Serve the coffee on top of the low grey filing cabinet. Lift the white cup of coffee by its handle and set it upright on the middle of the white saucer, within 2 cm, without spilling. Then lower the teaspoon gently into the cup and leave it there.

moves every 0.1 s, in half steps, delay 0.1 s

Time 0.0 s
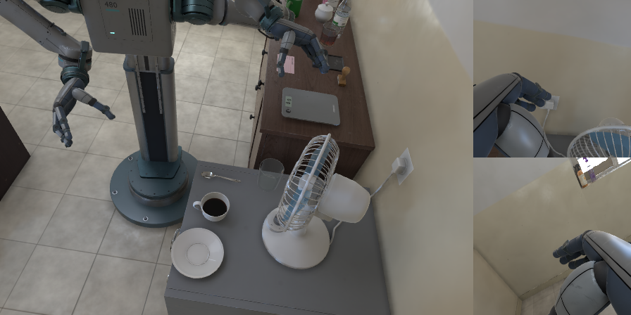C551 R428649387571537441438495422093t515490622i521603619m504605623r487605619l472601598e347581453 L555619418518564426402512486093t515510622i521397619m504395623r487394619l472398598e554642514

hold
Rm500499500
Ri498500500m500485501r500493502l500498501
Ri496500500m500461494r500464501l501481507
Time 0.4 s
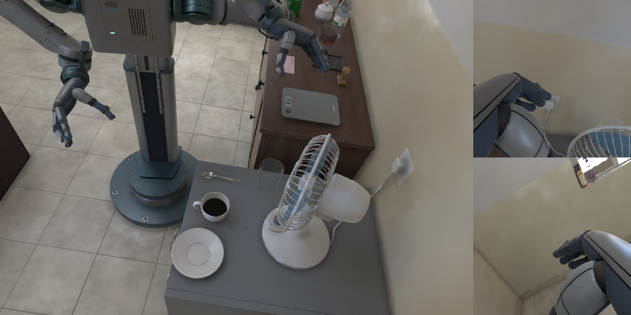C551 R428649387571537441438495422093t515490622i521603619m504604623r487605620l472601598e347581453 L555619418518564426402512486093t515510622i521397619m504395623r487394619l472398598e554642514

Ri495500500m501442477r501442485l504457503
Rm502448466r503438464l509439482
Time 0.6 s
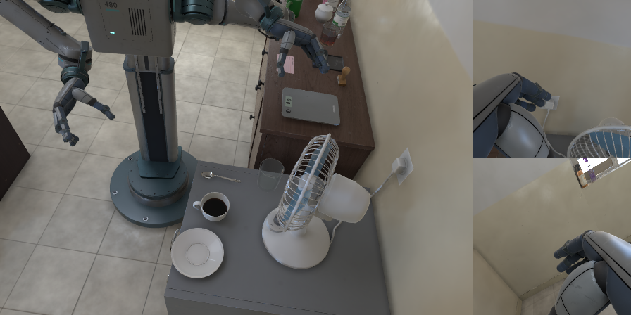C551 R428649387571537441438495422086t515490622i519603619m504579622r487584623l472591603e347581453 L555619418518564426402512486093t515510622i521397619m504395623r487394619l472398598e554642514

Rm502469470r504460461l509451468
Ri499500500r503483471
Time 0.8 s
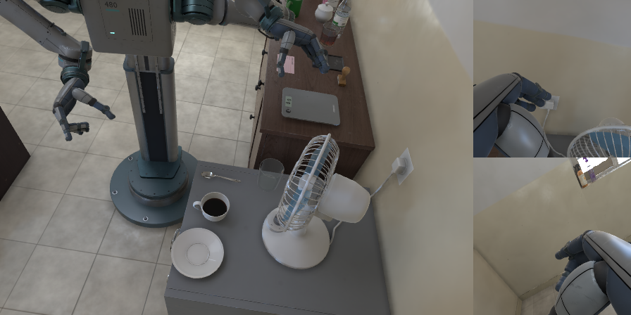C551 R428649387571537441438495422068t515490622i516603619m505543599r490541599l477548596e347581453 L555619418518564426402512486093t515510622i521397619m504395623r487394619l472398598e554642514

Rm501497493r501497489l503492483
Rt500501500i500499500r500499495
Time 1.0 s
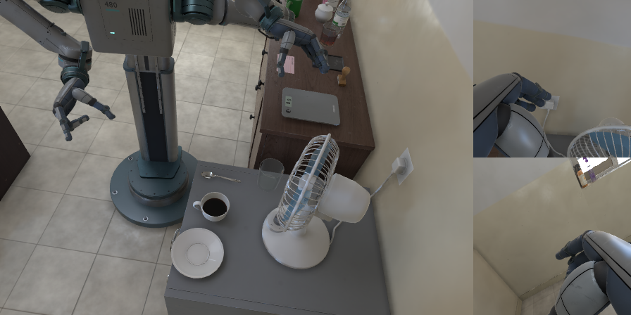C551 R428649387571537441438495422065t515490622i516603619m506537589r491532582l480534575e347581453 L555619418518564426402512486093t515510622i521397619m504395623r487394619l472398598e554642514

R504504498501498502500t500512500i499489503r500499497l501499497
R510510498502496504500
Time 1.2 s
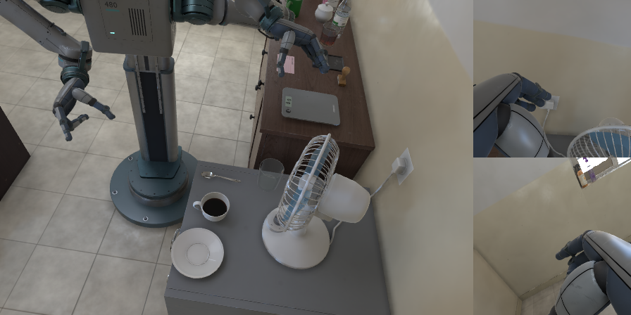C551 R428649387571537441438495422064t515491622i516602619m506537587r491532580l481533572e347581453 L555619418518564426402512486093t515510622i521397619m504395623r487394619l472398598e554642514

R521520497503492505500t500511500l501500499
R531530494506490508500t500512500i500490502
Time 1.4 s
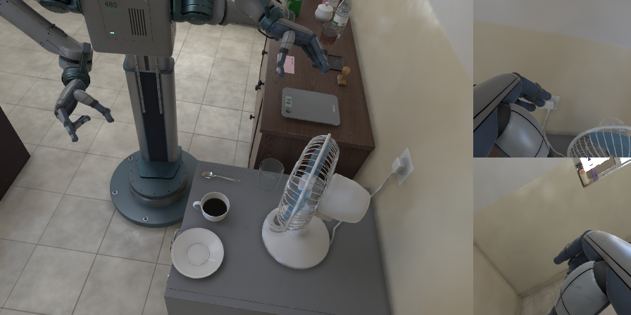C551 R430651387572539442439495421050t515500622i515594621m506537587r491531579l481532571e347581452 L555619418518564426402512486093t515510622i521397619m504395623r487394619l472398598e554642514

R540540492508486512500t500511500i500489502
R551550491509484514500t500510500i500488501
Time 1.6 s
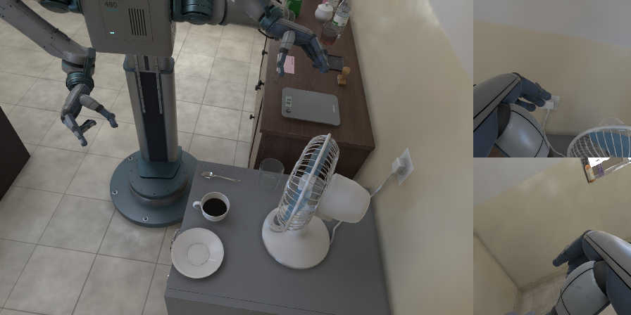C551 R433655386573543447443495418042t515506622i515589622m506537587r491531579l482532571e350582450 L555619418518564426402512486093t515510622i521397619m504395623r487394619l472398598e554642514

R560556492509482515500t500507500i500487501
R564560490509482515500t500505500i500489500
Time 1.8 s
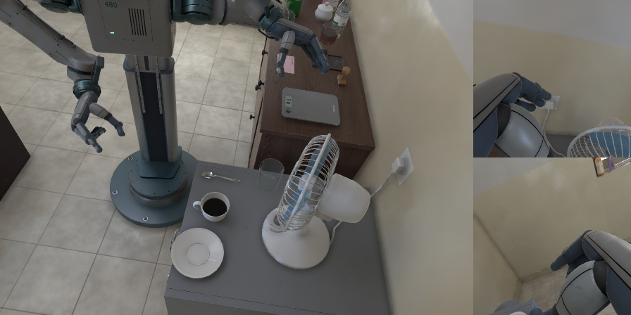C551 R439661386574549453449495414032t515512622i515581623m506537587r491531579l482532571e354584446 L555619418518564426402512486093t515510622i521397619m504395623r487394619l472398598e554642514

R562562491509484514500t500504500i500491500
R562562491508484512500t500505500i500493500
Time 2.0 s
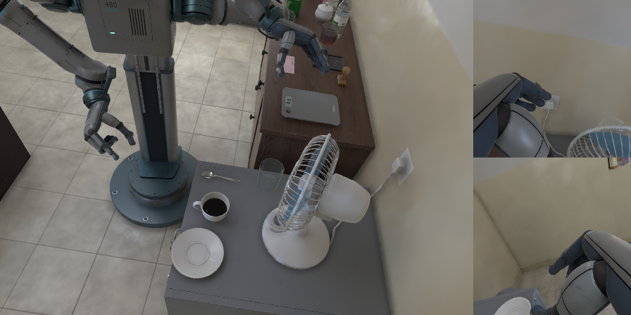C551 R446667384574554459455495411025t515515622i515574623m506537587r491531579l482532571e360586442 L555619418518564426402512486093t515510622i521397619m504395623r487394619l472398598e554642514

R562560491508484512500t500507500i500495500
R562560491508484512500t500508500
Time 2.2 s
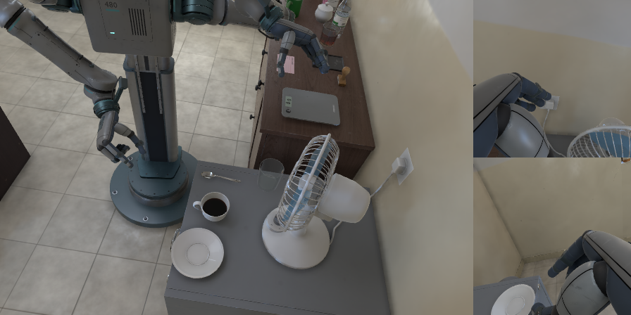C551 R453674384573559466460496408020t515518622i515570623m506537587r491531579l482532571e366590438 L555619418518564426402512486093t515510622i521397619m504395623r487394619l472398598e554642514

R562560491508486512500t500505500
R562560491507486514500t501510497i502487498m500499498r500500498l501500499
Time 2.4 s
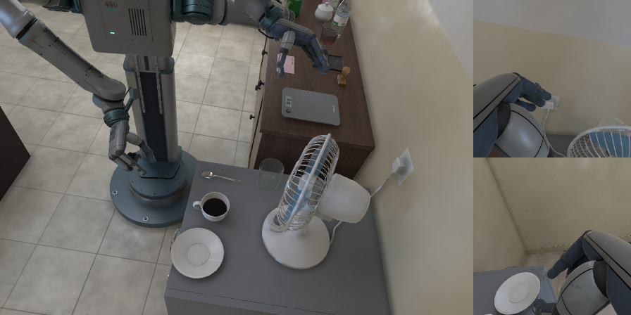C551 R460681383573563472466497406014t515523622i515568623m506537587r491531579l482532571e372594434 L555619418518564426402512486093t515510622i521397619m504395623r487394619l472398598e554642514

R562562491507484514500t500503500i499500500m500499500r500500499l501500500
R562562491509484514500i500502500
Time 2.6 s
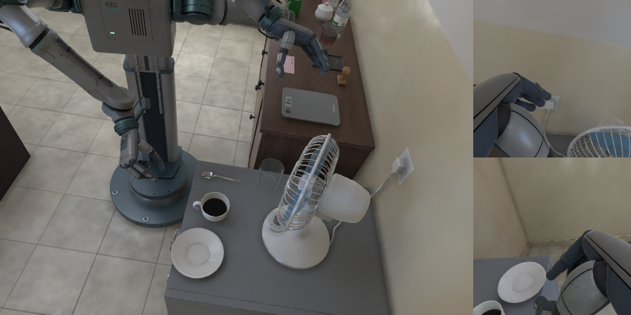C551 R467688382570567477472498404007t516527621i516562622m507536586r491531578l482532570e379598432 L555619418518564426402512486093t515510622i521397619m504395623r487394619l472398598e554642514

R559562490508486512500i499507501m500500501l500500501
R558560492508484512500
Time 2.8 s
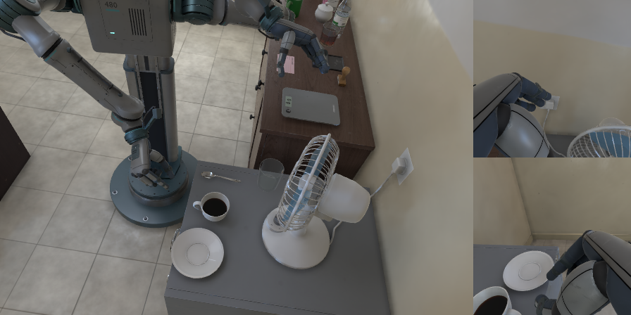C551 R473695381568571484477500403009t515527622i515566623m506536587r491531578l482532570e386602431 L555619418518564426402512486093t515510622i521397619m504395623r487394619l472398598e554642514

R552554493506486513500
R543546493506488513500
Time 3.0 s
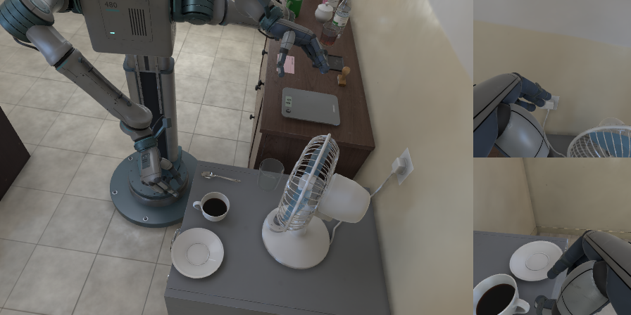C551 R479702380566575490483502401011t515527622i515568623m507536587r491531578l482532570e392607430 L555619418518564426402512486093t515510622i521397619m504395623r487394619l472398598e554642514

R531534496504490509500
R519520498503494505500
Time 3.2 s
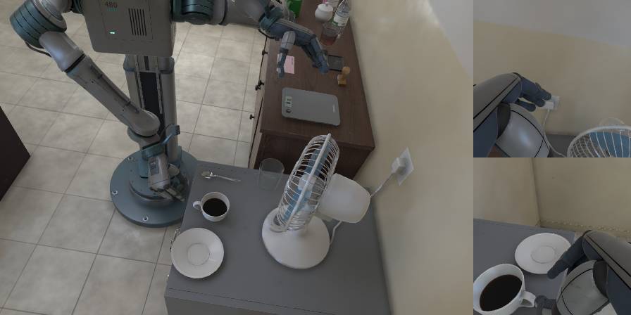C551 R484707380563578495488503401011t515527622i515568623m507536587r491531578l482532570e398610430 L555620418518564426402512486093t515510622i521397619m504395623r487394619l472398598e554642514

R511512499502496504500
hold
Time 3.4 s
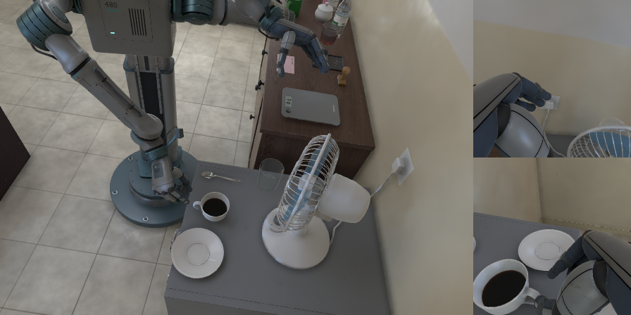C551 R485709379562579496489504401011t515527622i515568623m507536587r491531578l482532570e400612431 L555619418518564426402512486093t515510622i521397619m504395623r487394619l472398598e554642514

hold
hold
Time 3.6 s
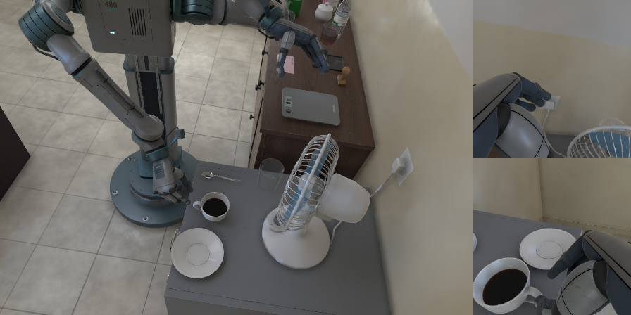C551 R486709380561579497490504401011t515527622i515568623m507536587r491531578l482532570e401613431 L555619418518564426402512486093t515510622i521397619m504395623r487394619l472398598e554642514

hold
R507510497
R514522493500498500500
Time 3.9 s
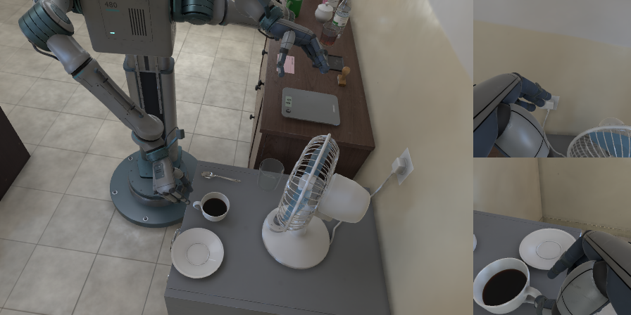C551 R486709379561579497490504401011t515527622i515568623m507536587r491531578l482532570e401613431 L555619418518564426402512486093t515510622i521397619m504395623r487394619l472398598e554642514

R522530494500496500500
R524532495e505546497
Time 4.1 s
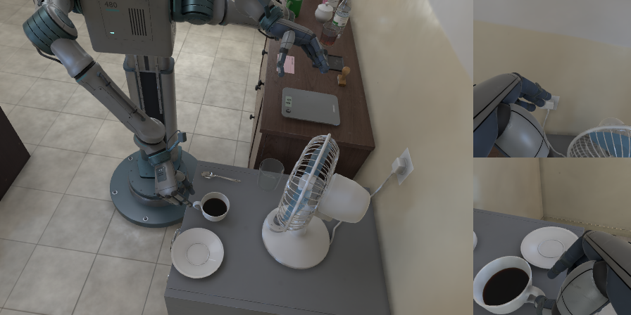C551 R488712379561579498491504400011t515527622i515568623m507536587r491531578l482532570e403615431 L555619418518564426402512486093t515510622i521397619m504395623r487394619l472398598e554642514

R522528499e500550496
R519526498e501544497
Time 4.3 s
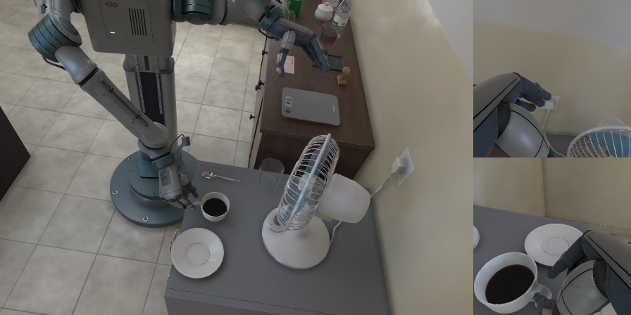C551 R491716378561579498492504400011t515527622i515568623m507536587r491531578l482532570e404620431 L555619418518564426402512486093t515510622i521397619m504395623r487394619l472398598e554642514

R517522499e503538501
R515518499
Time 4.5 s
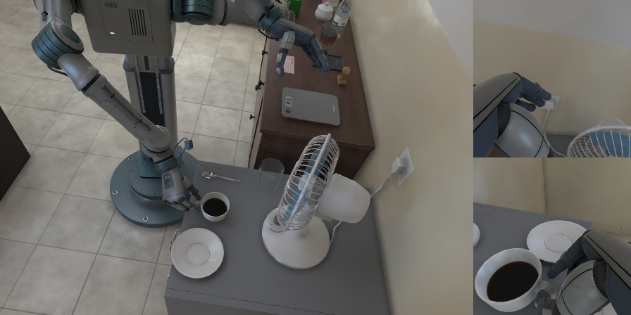C551 R493718378561579498492504400011t515527622i515568623m507536587r491531578l482532570e404625430 L555619418518564426402512486093t515510622i521397619m504395623r487394619l472398598e554642514

R509512500
hold
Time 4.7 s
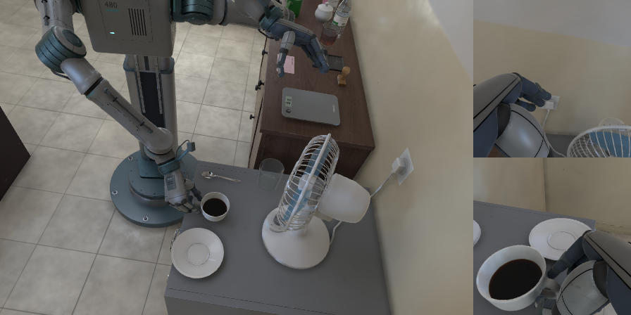C551 R494720378561579498492504400011t515527622i515568623m507536587r491531578l482532570e405628431 L555620418518564426402512486093t515510622i521397619m504395623r487394619l472398598e554642514

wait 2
Rt500507499i501494499
hold
